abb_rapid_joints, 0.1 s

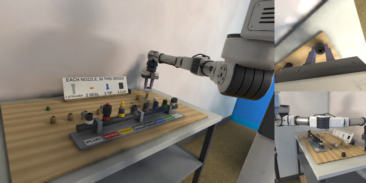R joints 47 88 -88 50 -92 90 -159, 873 -255 35, 1 1 -100, -31 -95 -1, 28. Torso joints 587. Base. Camera 76 496 312, 74 -61 -28, -60 -79 14
MoveAbsJ [47.3,88.4,-88.3,50.5,-92.0,89.9,-158.5], vmax, fine, tool0;
g_MoveTo 27.7;
Set_torso [586.9];
Set_base [0.0,0.0,0.0];

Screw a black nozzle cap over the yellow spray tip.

MoveAbsJ [50.0,89.7,-87.7,57.4,-91.2,91.4,-158.8], vmax, fine, tool0;
g_MoveTo 21.0;
Set_base [-0.1,-0.1,0.0];
